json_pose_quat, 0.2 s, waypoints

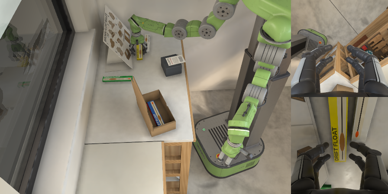R 497 -550 31, 0 1 -100, -96 29 0, 52, tips 18 -34 146, 18 34 146, -18 34 146, -18 -34 146. L 361 441 124, 0 0 -100, 91 42 0, 37, tips 18 26 147, 18 -26 147, -18 -26 147, -18 26 147. Base. Camera 827 910 1302, -15 -63 -76, -95 31 -8
{"right": {"position": [0.497, -0.550, 0.031], "rotation": [0.002, -0.594, 0.804, 0.005], "gripper": 0.052, "thumb": [0.018, -0.034, 0.146], "index": [0.018, 0.034, 0.146], "middle": [-0.018, 0.034, 0.146], "ring": [-0.018, -0.034, 0.146]}, "left": {"position": [0.361, 0.441, 0.124], "rotation": [0.001, -0.538, -0.843, 0.000], "gripper": 0.037, "thumb": [0.018, 0.026, 0.147], "index": [0.018, -0.026, 0.147], "middle": [-0.018, -0.026, 0.147], "ring": [-0.018, 0.026, 0.147]}, "base": [0.000, 0.000, 0.000]}

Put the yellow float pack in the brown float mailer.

{"right": {"position": [0.497, -0.550, 0.016], "rotation": [0.004, -0.594, 0.804, 0.000], "gripper": 0.053}, "left": {"position": [0.360, 0.441, 0.124], "thumb": [0.018, 0.027, 0.147]}}
